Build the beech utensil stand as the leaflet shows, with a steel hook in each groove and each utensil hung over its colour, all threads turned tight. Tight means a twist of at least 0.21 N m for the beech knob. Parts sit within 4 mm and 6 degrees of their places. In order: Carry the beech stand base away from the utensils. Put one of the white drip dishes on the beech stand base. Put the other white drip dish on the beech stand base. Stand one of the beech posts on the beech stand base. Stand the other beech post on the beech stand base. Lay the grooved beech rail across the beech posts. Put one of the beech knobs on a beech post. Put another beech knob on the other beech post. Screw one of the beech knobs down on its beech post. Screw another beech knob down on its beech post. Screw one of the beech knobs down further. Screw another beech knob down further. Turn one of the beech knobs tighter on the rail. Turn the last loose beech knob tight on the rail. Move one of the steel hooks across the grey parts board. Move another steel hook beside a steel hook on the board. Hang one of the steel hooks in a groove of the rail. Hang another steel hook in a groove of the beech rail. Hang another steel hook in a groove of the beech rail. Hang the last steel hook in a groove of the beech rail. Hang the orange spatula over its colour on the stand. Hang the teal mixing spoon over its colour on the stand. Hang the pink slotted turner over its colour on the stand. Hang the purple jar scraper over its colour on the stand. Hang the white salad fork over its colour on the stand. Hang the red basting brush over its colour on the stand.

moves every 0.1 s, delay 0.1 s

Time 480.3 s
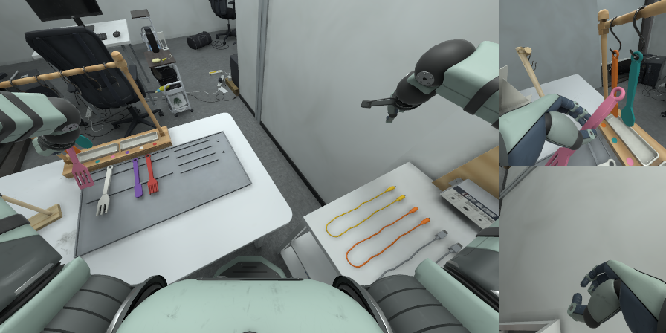C556 R611587356531595502547483587007t515525590i515553592m506536562r492534556e601533271 L352598342471573562591501541011t513473604i519449606m506448605r492464547e405524272 E500555

L508471510517499508500
L504480517515500506500t502485495i499508497m499507497
L498492523511500504500t502484495
L494501521506500503500m499507497
L494505515
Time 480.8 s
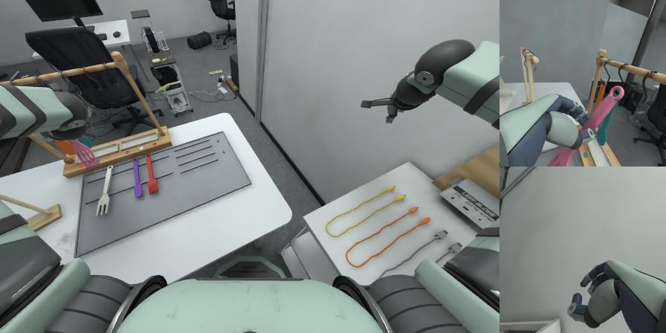C556 R611587356531595502547483587007t515525590i515553592m506536562r492534556e601533271 L353587352464551578591500542011t513472604i520449605m505449605r492464547e407525276 E500555

L497504506
Lt502485495i499508498
Lt501486495m500506497
Lt501487496i499507498
L499499500t501489497m500505498
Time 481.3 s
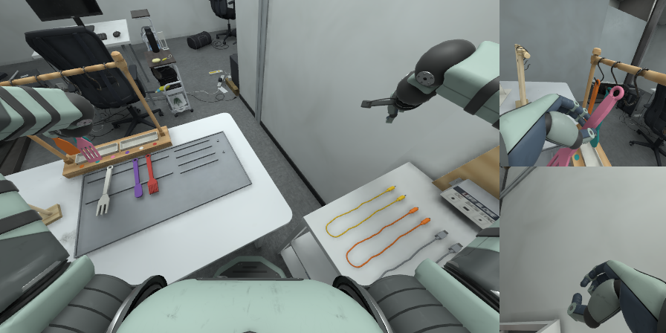C556 R611586356531595502547483587007t515525590i515553592m506536562r492534556e601533271 L352589355464550578591500542011t513472604i520449605m505448605r492464547e408527278 E500555

L497501504498497500500t501490497i499506498
L495502508497495499500t501490497m500504498
L495503511496495499500t501491497i500505498
L495504510497496500500i500504499m500504499
L496504508498498500500
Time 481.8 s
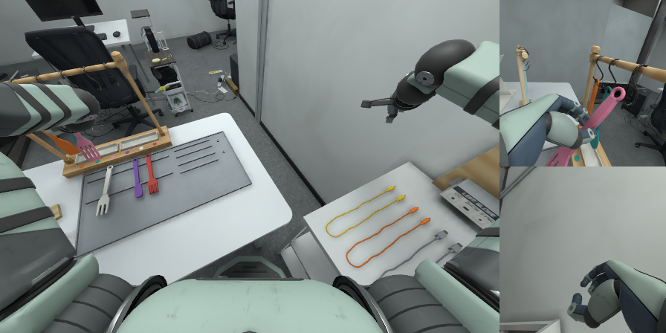C556 R611587356531595502547483587007t515525590i515553592m506536562r492534556e601533271 L350590358459554574588501547012t512473604i520449605m506448605r492464547e410531284 E500555

L496504506t502488496i499506498m499505498
L497504505502500501500m499506497
L498504505505500502500
L498505505507500503500
L497506505508500504500t502486496i498508498m500506498
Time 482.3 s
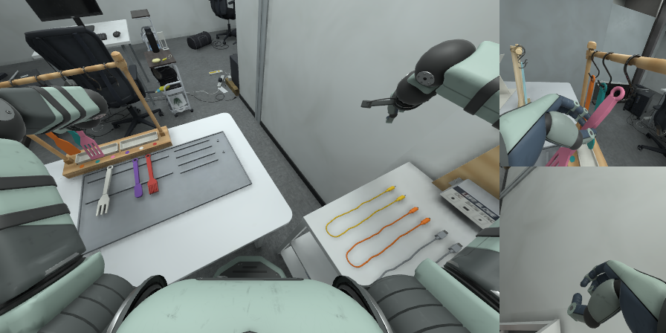C556 R611586356531595502547483587007t515525590i515553592m506536562r492534556e601533271 L348593362458551575587501549011t513473604i520449605m505448605r492464547e411536288 E500555

L497506504508500504500t502485495i498508497m500507497
L497506504508500504500t502484495
L498505505509500504500t501486495i499508497
L498505505509500504500t501487496m499506498
L498505506509500504500i499507498
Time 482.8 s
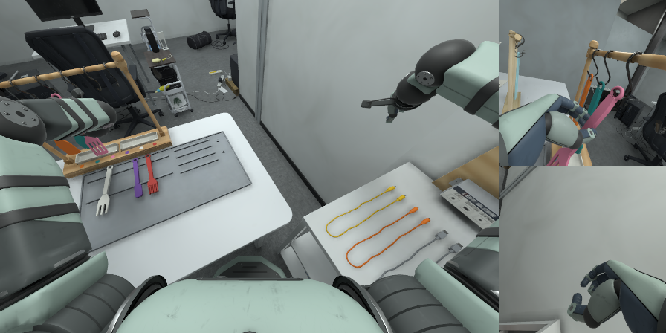C556 R611587356531595502547483587007t515525590i515553592m506536562r492534556e601533271 L347596366454536581587500549011t513472604i519449605m506449605r492464547e411542291 E500555

L497505506509500505500i499507498
L497504506509500505500t502488496
L498504506509500504500
L498504506509500504500t502489497i499506498m500505498
L498505506509500505500t501490497
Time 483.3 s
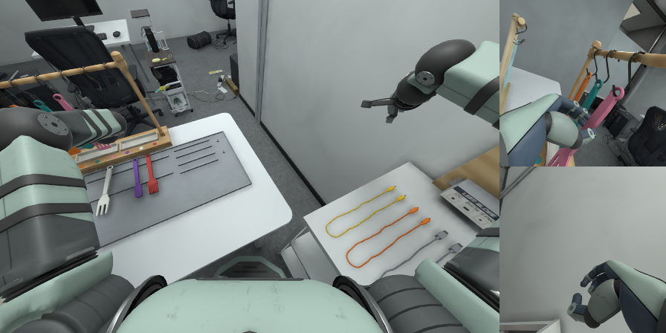C556 R611587356531595502547483587007t515525590i515553592m506536562r492534556e601533271 L345598370452518586587499549011t513472604i520449605m505448605r492464547e411551296 E500555

L498504505508500504500
L498503504507501503500t501491497m500504498
L499501502
hold
Lt501489497m500505498
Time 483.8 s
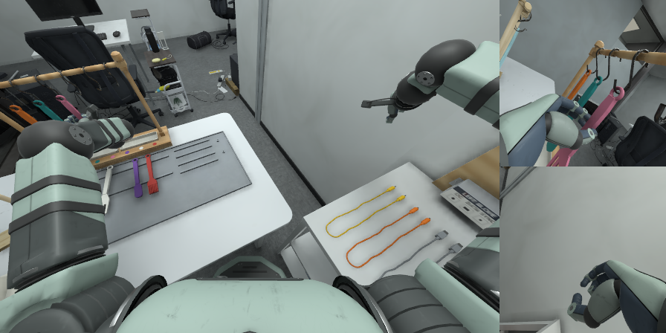C556 R611587356531595502547483587007t515525590i515553592m506536562r492534556e601533271 L344600372452506587588498548011t513473604i519449605m505449605r492464547e412557298 E500555

Lt501485495i499508497m500506497
Lt501488497i500506498m500505498
R495499498500498501500 Lt500496499i500502499m500502499
R489498496501496502500 Lt500501500i500499500m500499500
R480497494502493504500
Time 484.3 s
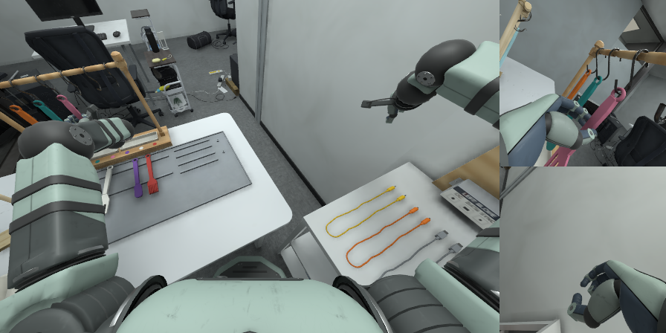C556 R610586356530595503545483588007t515525590i515553592m506536562r492534556e602533270 L344600372452506587588498548012t512473604i520449605m506448605r492464547e412557298 E500555

R472496492502490506500 L501499497t501501500i499499500m500499500
R465495491502487507500 L503499494t501501500i500499500m500499500
R461495490502486508500 L505498489t501503500i500497500m500497500
R459495490502486509500 L509498482501499500500t500505500i500494500m500495500r500501502
R460495490502486509500 L511498477i500495500r500502505
